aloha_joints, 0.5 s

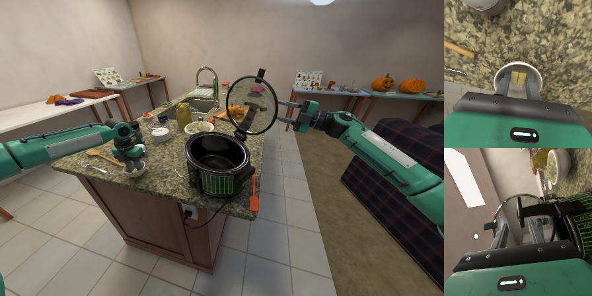R joints 74 40 -60 83 -28 38 30, 733 -100 290, 27 96 10, -12 14 -98, 44. L joints 103 69 -108 93 94 -85 22, 577 496 26, 0 0 -100, 0 -100 0, 33. Torso joints 594. Base. Camera 143 17 490, 82 15 -56, 18 -98 0
[1.802, 1.213, -1.878, 1.621, 1.647, -1.477, 0.390, 0.30, 1.298, 0.706, -1.044, 1.443, -0.495, 0.669, 0.526, 0.40, 0.594, 0.000, 0.000, 0.000]

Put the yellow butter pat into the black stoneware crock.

[1.790, 1.212, -1.880, 1.619, 1.640, -1.463, 0.389, 0.26, 1.298, 0.704, -1.044, 1.440, -0.495, 0.670, 0.526, 0.40, 0.594, 0.000, 0.000, 0.000]
